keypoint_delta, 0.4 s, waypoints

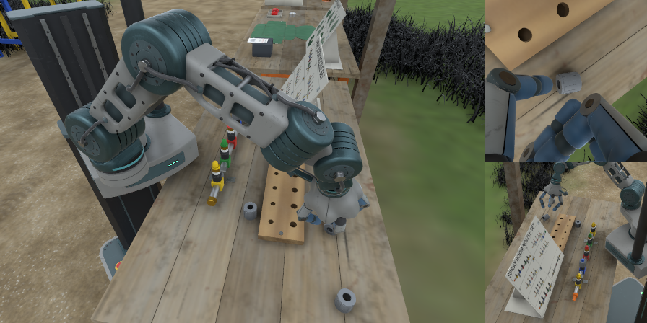R 196 506 397, 24 93 28, 96 -26 5, 50, tips 0 -35 157, -23 0 98, 0 34 158, 12 0 135. Base. Camera 588, -1 65 76, 100 2 0

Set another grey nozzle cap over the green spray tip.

R484511481526484542514488506t500501501i499500501m500500500r502500497 B500500500
